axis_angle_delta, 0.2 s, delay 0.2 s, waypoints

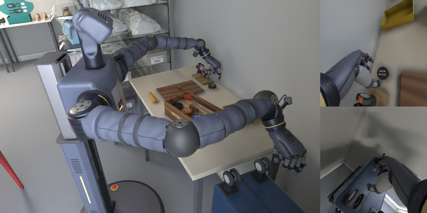R 700 -281 147, 0 0 -100, 60 -80 0, 30, tips 15 16 124, 15 78 126, 6 44 74, -10 40 66, -22 39 60. L 596 529 79, 0 0 -100, -87 49 0, 43, tips 15 -7 124, 15 -87 126, 6 -43 74, -10 -40 66, -22 -39 60. Base. Camera 352 -819 727, -7 84 -53, 100 4 -6

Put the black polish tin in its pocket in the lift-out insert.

right position: 0.0 0.0 0.0; rotation: -0.96 -0.28 0.01 0.2; gripper: 3.0; thumb: 0.0 0.0 0.0; middle: 0.0 0.0 0.0; ring: 0.0 0.0 0.0; little: 0.0 0.0 0.0
left position: 0.0 0.0 -0.8; rotation: 0.51 -0.10 0.85 0.1; thumb: 0.0 0.0 0.0; index: 0.0 0.0 0.0; middle: 0.0 0.0 0.0; ring: 0.0 0.0 0.0; little: 0.1 0.0 -0.1
base: 0.0 0.0 0.0
